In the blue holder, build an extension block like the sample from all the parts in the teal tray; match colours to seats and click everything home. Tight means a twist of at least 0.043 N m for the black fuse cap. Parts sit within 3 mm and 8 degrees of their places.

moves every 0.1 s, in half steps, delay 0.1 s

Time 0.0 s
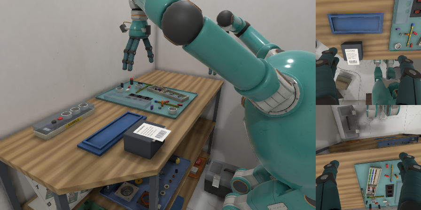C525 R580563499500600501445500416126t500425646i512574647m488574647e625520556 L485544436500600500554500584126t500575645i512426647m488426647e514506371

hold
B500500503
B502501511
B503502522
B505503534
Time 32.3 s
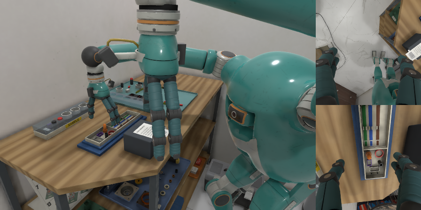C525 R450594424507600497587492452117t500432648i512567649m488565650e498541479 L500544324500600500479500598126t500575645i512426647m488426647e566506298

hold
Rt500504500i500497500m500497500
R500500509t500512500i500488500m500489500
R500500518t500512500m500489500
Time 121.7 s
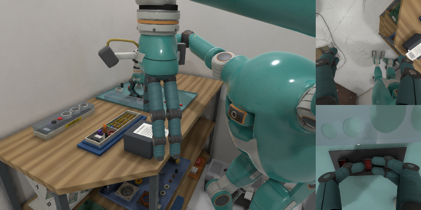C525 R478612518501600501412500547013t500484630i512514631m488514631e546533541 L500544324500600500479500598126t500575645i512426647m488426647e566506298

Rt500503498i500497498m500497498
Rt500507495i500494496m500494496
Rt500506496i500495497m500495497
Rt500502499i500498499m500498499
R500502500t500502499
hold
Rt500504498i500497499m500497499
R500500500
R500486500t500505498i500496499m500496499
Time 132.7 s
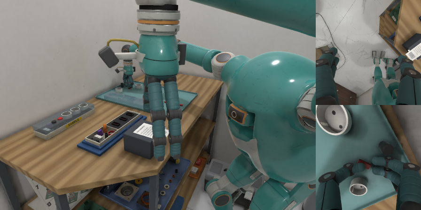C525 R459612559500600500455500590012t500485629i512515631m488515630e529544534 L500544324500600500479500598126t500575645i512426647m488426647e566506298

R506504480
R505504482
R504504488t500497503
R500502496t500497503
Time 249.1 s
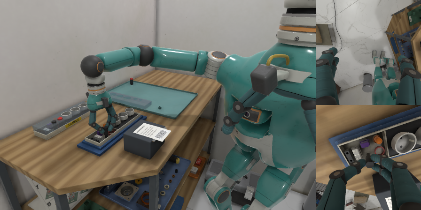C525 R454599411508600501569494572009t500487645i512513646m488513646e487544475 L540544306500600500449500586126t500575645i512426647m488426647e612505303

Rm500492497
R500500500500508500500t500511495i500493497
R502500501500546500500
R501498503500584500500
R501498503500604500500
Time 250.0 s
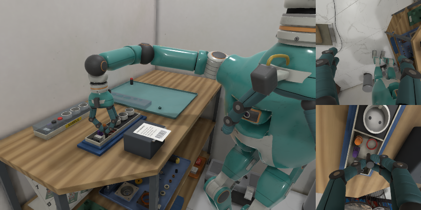C525 R454599412505600493598494479007t500488645i512512646m488512646e488543480 L540544306500600500449500586126t500575645i512426647m488426647e612505303

R501498498500608500500e504488513
R499498497500608500500
R500498496500608500500
R500500496499608502500
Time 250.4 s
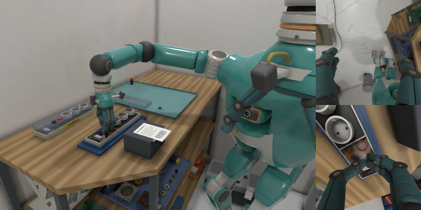C525 R454599412499600493553494415007t500488645i512512646m488511646e489542482 L540544306500600500449500586126t500575645i512426647m488426647e612505303

R498498495499608502500e499488497
R498498495500608500500
R496498494500608500500
R496498494499608502500
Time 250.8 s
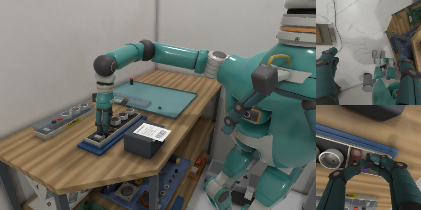C525 R455599412494600496476495403007t500487645i512511645m488511646e489540482 L541544306500600500449500586126t500575645i512426647m488426647e612505303

R496498495499608502500e497490485
R496500495499608502500
R494500495499610502500
R496500495500610500500
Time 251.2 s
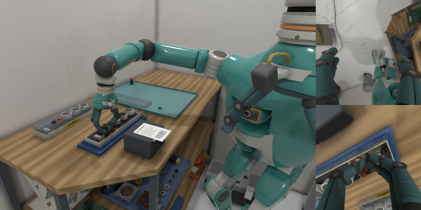C525 R455599412492600502414494450007t500487645i512511645m488510646e488539479 L541544306500600500449500586126t500575645i512426647m488426647e612505303

R496500495500608500500e498494479
R495500497499608502500
R495500497501608503500
R495500497502608501500e498498481
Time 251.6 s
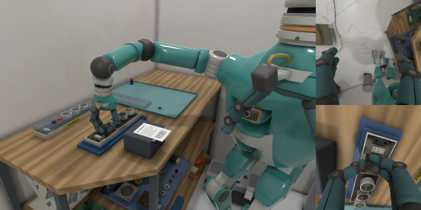C525 R455599412496600507404494528007t500487645i512511645m488510646e488539475 L541544306500600500449500586126t500575645i512426647m488426647e612505303

R494500499500608500500
R494500499500608500500
R496500500500610500500e499496493
R496500500502610501500
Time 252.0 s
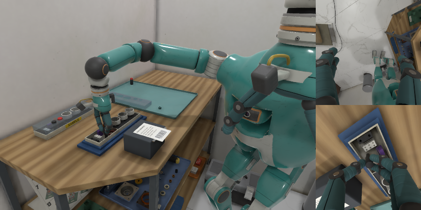C525 R454599411503600507462495592007t500487645i512511645m488511646e488538472 L541544306500600500449500586126t500575645i512426647m488426647e612505303

R495500502502600501500
R496500503502562501500
R496500503500524500500
hold
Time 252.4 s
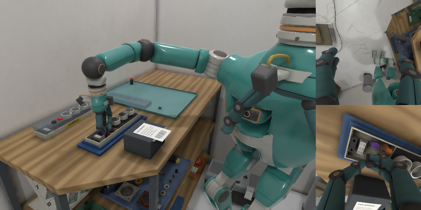C525 R454599411506600505510494599007t500487645i512511645m488511646e488539472 L540544306500600500449500586126t500575645i512426647m488426647e612505303

hold
hold
Rt500506498i500497499m500497499
Rt500499500i500499500m500499500
Rt500498500i500502500m500501500
Rt500497500i500503500m500503500
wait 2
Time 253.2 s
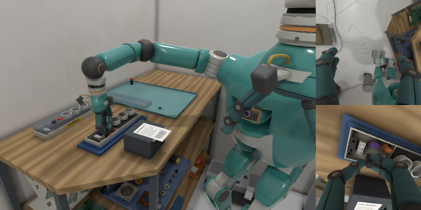C525 R454599411506600505510494599012t500484645i512513646m488513646e488539472 L540544306500600500449500586126t500575645i512426647m488426647e612505303

R500500500
hold
R501500498500476500500
R500500500500436500500
R502500501500406500500e498498499
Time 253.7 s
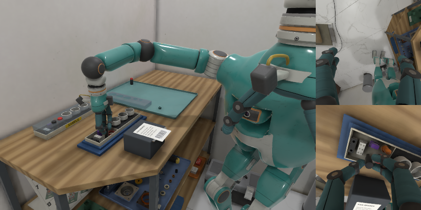C525 R454599411506600506503494600014t500484645i512515646m488515646e488539472 L540544306500600500449500586126t500575645i512426647m488426647e612505303

R502500501500396500500
R502500501500396500500
R502500501500396500500e501500512
R502500501500394500500
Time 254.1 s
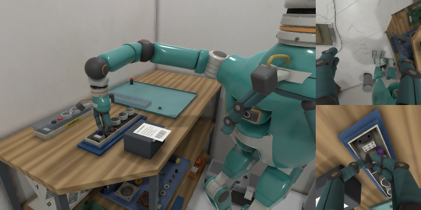C525 R454599411500600508436494576014t500483645i512515646m488514646e488539473 L540544306500600500449500586126t500575645i512426647m488426647e612505303

R499500502500394500500
R499500502500396500500t500502499e499500515
R499500502500396500500
R499500502500396500500e500498518
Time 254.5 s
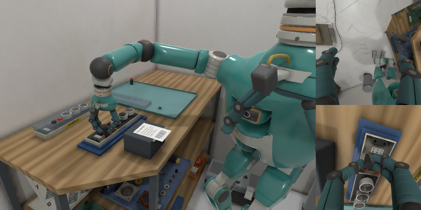C525 R454599411494600506401494509015t500483645i512515646m488514646e488539475 L540544306500600500449500586126t500575645i512426647m488426647e612505303

R499500502500396500500t500503499
R499500502500396500500
R497500501500394500500e502504519
R497500501500394500500t500503499
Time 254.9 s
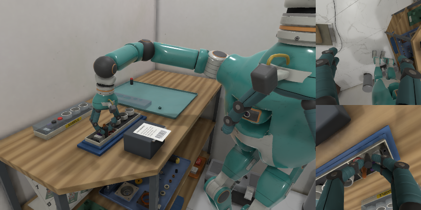C525 R454599412492600501423494437015t500483645i512515646m488514646e488540479 L540544306500600500449500586126t500575645i512426647m488426647e612505303

R497500501500396500500
R498500499500396500500t500504499e500502509
R498500499500394500500
R498500499500394500500t500503499
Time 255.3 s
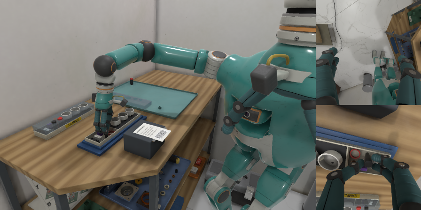C525 R454599412493600495490494401014t500484645i512515646m488514646e489540482 L540544306500600500449500586126t500575645i512426647m488426647e612505303

R498500499501396498500
R499500497501396498500i500499500e500504496
R499500497500394500500i500499500
R501500498500418500500t500498501i500497501m500496501
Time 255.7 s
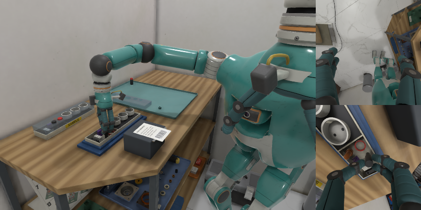C525 R454599412500600492562494422013t500485644i512515646m488514646e488542482 L540544306500600500449500586126t500575645i512426647m488426647e612505303

R502502501500460500500i500502501
hold
Rt500504499i500497499m500498499
R500500500500500500500t500509497i500493497m500496497
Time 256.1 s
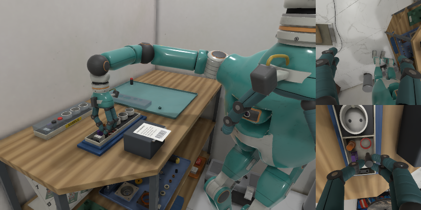C525 R454599411503600492587494450013t500483645i512516647m488511647e488543481 L540544306500600500449500586126t500575645i512426647m488426647e612505303

Rt500512495i500489496m500493496
Rt500511496
hold
R500498500500522500500
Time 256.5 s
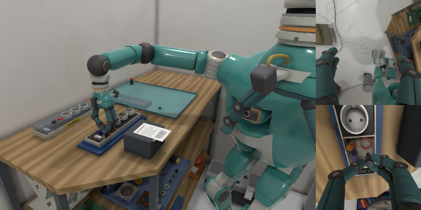C525 R454599411503600492587494451007t500487644i512513646m488508645e488543481 L540544306500600500449500586126t500575645i512426647m488426647e612505303

R500500500500562500500i500491497e503490508
R500500500500592500500m500496499
R501498498500602500500
R501500498500602500500
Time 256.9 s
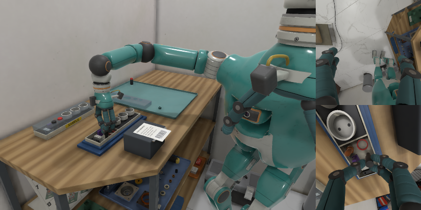C525 R454599412499600492561494421006t500487644i512513646m488508645e488542482 L541544306500600500449500586126t500575645i512426647m488426647e612505303

R501500498500602500500e499488497
R500500496500602500500
R500500496500602500500
R500500496500602500500
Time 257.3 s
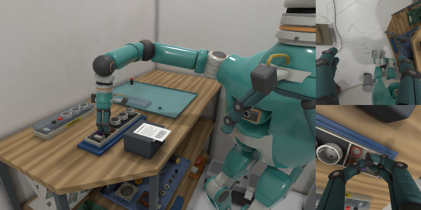C525 R454599412494600495490494401006t500486645i512512646m488507645e489540482 L541544306500600500449500586126t500575645i512426647m488426647e612505303

R498502495499602502500
R498502495499602502500i500493497m500499499e497492485
R497502496500602500500
R496502495500602500500
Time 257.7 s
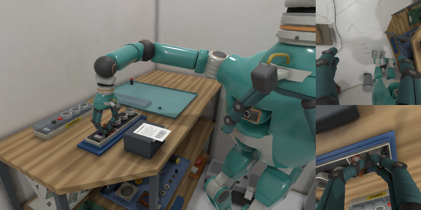C525 R454599412492600500424494435006t500486645i512511646m488507645e488539480 L541544306500600500449500586126t500575645i512426647m488426647e612505303

R496502495499602502500
R496502495499580502500e498496486
R496502495500540500500
hold
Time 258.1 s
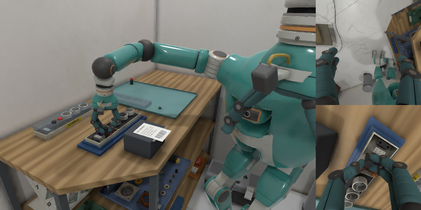C525 R455599412494600506400494502007t500486645i512511645m488507645e488539476 L541544306500600500449500586126t500575645i512426647m488426647e612505303

hold
R495502497499498502500
hold
hold
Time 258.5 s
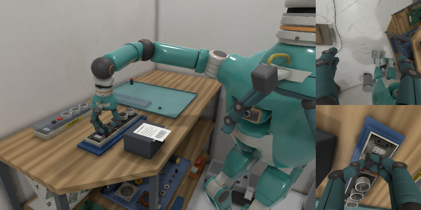C525 R455599412495600506400494503007t500486645i512512645m488507645e488539476 L541544306500600500449500586126t500575645i512426647m488426647e612505303

R493502496499542502500
R494502495500586500500t500512495i500494498m500499500
R493502496500604500500e497498483
R493502496499606502500e497496483
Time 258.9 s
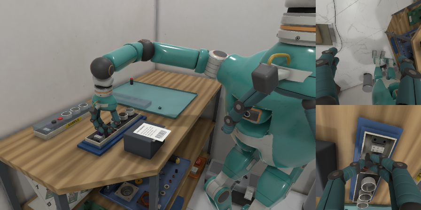C525 R455599412497600507406494533007t500486645i512512645m488507645e488539475 L541544306500600500449500586126t500575645i512426647m488426647e612505303

R492502498501606503500e499498488
R492502498500608500500e498500490
R491502500500608500500e499500493
R491502500502600501500e501498498
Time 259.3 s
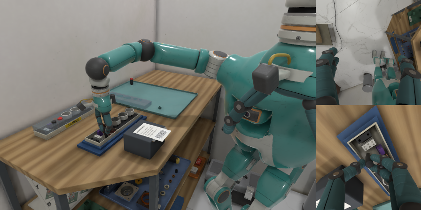C525 R455599411503600508457494590006t500487645i512512646m488508645e488538472 L541544306500600500449500586126t500575645i512426647m488426647e612505303

R493502501501562503500i500492497
hold
R494502504500504500500
hold
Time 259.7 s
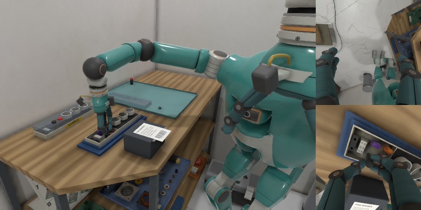C525 R455599411506600506502494600006t500487644i512513646m488509645e488538472 L541544306500600500449500586126t500575645i512426647m488426647e612505303

hold
Rt500507497i500493498
Rt500503499i500498499m500499500
Rt500499500i500501500m500501500
Rt500498500i500502500m500502500
Rt500498500i500503500m500503500
hold
R495502502t500499500
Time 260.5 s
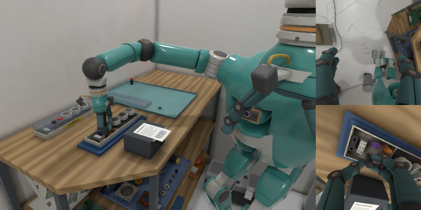C525 R455599411506600506503494600011t500485645i512515646m488510645e488538472 L541544306500600500449500586126t500575645i512426647m488426647e612505303

Rm500502500
R497500501500492500500
R500500500500454500500m500501500
R500500500500414500500i500499500
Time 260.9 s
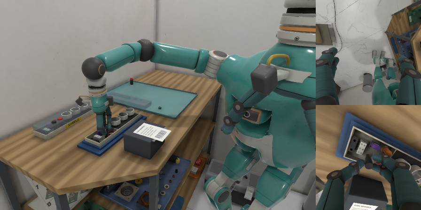C525 R454599411505600506497494600014t500483645i512516646m488513646e488538472 L540544306500600500449500586126t500575645i512426647m488426647e612505303

R502500501500396500500
R502500501500392500500e500496509
R502500501500390500500t500501499m500499500
R502500501500390500500
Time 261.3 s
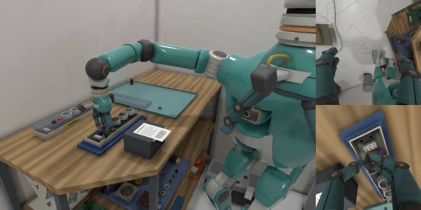C525 R454599411499600508428494569014t500483645i512515646m488513646e488539473 L540544306500600500449500586126t500575645i512426647m488426647e612505303

R499500502500392500500
R499502502500392500500e501498516
R499500502500390500500
R499500502500390500500t500502499
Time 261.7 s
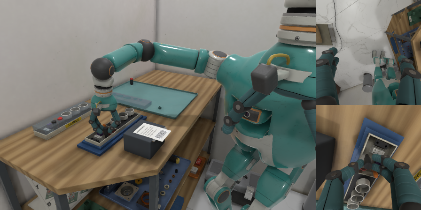C525 R454599411493600504401494486015t500482645i512515646m488513646e488539477 L540544306500600500449500586126t500575645i512426647m488426647e612505303

R498500504500392500500t500503499
R498500504500392500500e500500518
R497500501500392500500t500503499
R498500499500390500500t500504499
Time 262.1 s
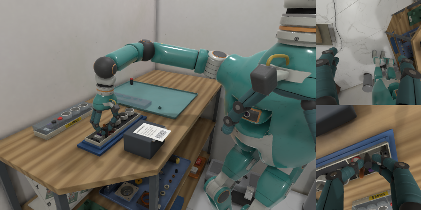C525 R454600412492600499434494425014t500483644i512515646m488513646e488540480 L540544306500600500449500586126t500575645i512426647m488426647e612505303

R498500499500390500500
R498500499500390500500e499500506
R498500499500390500500
R498500499500392500500
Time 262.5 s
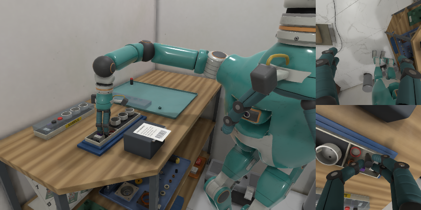C525 R454600412495600494509494401013t500484644i512515646m488513646e489541482 L540544306500600500449500586126t500575645i512426647m488426647e612505303

R498500499500392500500
R498500499500390500500t500502500
R501500498500390500500e498504490
R501500498500390500500
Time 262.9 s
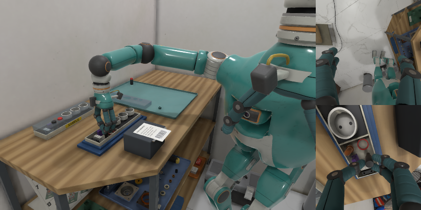C525 R454600412501600492578494438012t500485644i512516646m488513646e488543482 L540544306500600500449500586126t500575645i512426647m488426647e612505303

R500502500500390500500t500501500
R500504500502398501500t500499501i500497500m500498501
R499500497500436500500t500498501i500496500
R500500500500476500500
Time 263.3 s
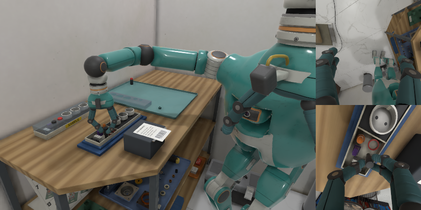C525 R454600411506600495599494509011t500485645i512515646m488512646e488545479 L540544306500600500449500586126t500575645i512426647m488426647e612505303

Rt500501500i500499500m500500499
Rt500506497i500496498m500497498
Rt500509497i500495498m500495498
R500500500500508500500t500506498i500496498m500496499e500490500
R500498500500544500500t500506498i500495498m500496498
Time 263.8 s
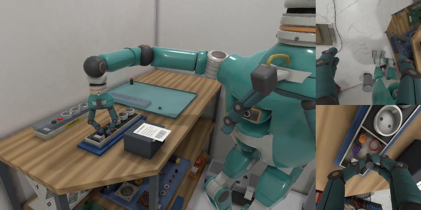C525 R454600411507600495599494512008t500486644i512513646m488511646e488544478 L540544306500600500449500586126t500575645i512426647m488426647e612505303

R500498500500584500500m500495498
R500498500500602500500t500507498i500495498
R500498500500604500500e503490513
R501500498500606500500t500508497i500494498m500494498
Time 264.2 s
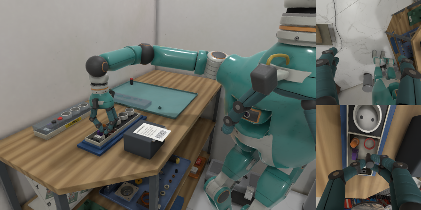C525 R454600412503600493593494463007t500487644i512512646m488510645e488544481 L540544306500600500449500586126t500575645i512426647m488426647e612505303

R501498498500606500500t500508496i500494498m500492497
R499498497500606500500t500509496
R498500495497600501500i500497499m500490496e500490500
R496498495499564502500t500510496i500499500
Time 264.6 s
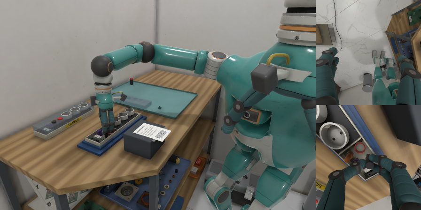C525 R454600412498600493540495409006t500487645i512509645m488511646e488542483 L541544306500600500449500586126t500575645i512426647m488426647e612506303

Ri500501501
hold
R493500496497502501500
hold
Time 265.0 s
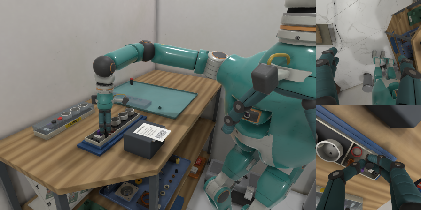C525 R455600412496600494514495401006t500486645i512507644m488512646e489541483 L541544306500600500449500586126t500575645i512426647m488426647e612506303

Ri500503501
Rt500508497i500502501m500492497
Rt500503499i500501500m500497499
Rt500499500m500501500
Rt500498500i500503500m500502500
Rt500497500i500504501m500503500
R493498496t500496500i500506501m500504500
Rt500493500i500514502m500507500
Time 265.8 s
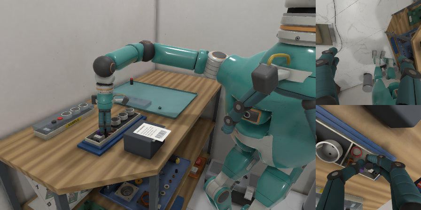C525 R455600412496600493513494401010t500483645i512507644m488514646e489541483 L541544306500600500449500586126t500575645i512426647m488426647e612506303

Rt500493500i500515502
Rt500497500i500512501
Ri500504501
hold
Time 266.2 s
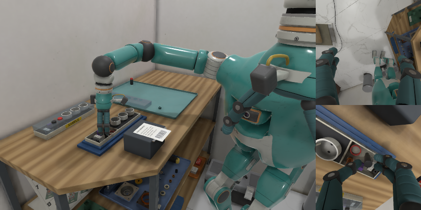C525 R454600411495600493513494401028t500477645i512523646m488520646e489541483 L540544306500600500449500586126t500575645i512426647m488426647e612506303

Rt500501500i500498500
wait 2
R500480500
R500460504t500498500i500502500m500502500
R501454530
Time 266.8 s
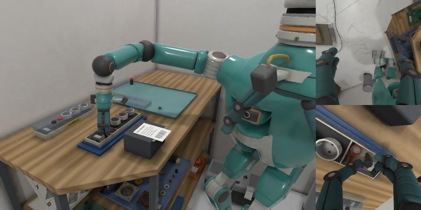C525 R454598411495600493513494401026t500478645i512521646m488521646e489540483 L540544306500600500449500586126t500575645i512426647m488426647e612506303

R502462557m500502500
R504476585500502500500
R504492601501504498500
R505500608501506498500e538482584
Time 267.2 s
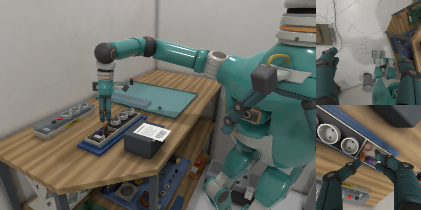C525 R454590423495600493512493401030t500476645i512523647m488522646e492537493 L540544306500600500449500586126t500575645i512426647m488426647e612506303

R505500608501508498500e545480584
R505500608501508498500e548486578
R504502610501508498500
R505502608501508498500
